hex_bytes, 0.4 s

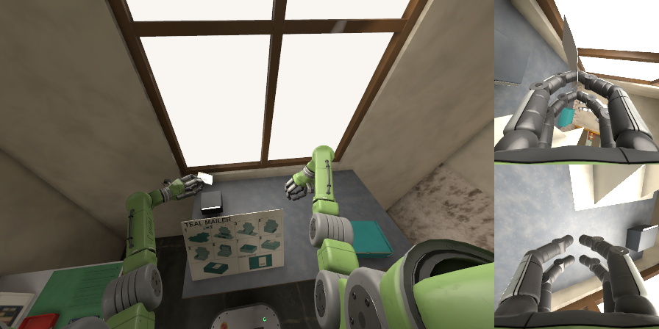R 218 680 468, -34 93 -11, -94 -35 -2, 8, tips 19 -12 147, 18 12 146, -18 11 147, -18 -11 147. L -224 618 498, 68 32 66, 23 -95 23, 0, tips 18 5 145, 18 -5 145, -18 -4 146, -18 6 146. Base. Camera 891, 0 71 71, 100 0 0

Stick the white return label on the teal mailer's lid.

800800800800800800F0B8008008008008008008008008008008008008F4C087438947F67F9FFF800800800800800800800800800800800800800800800
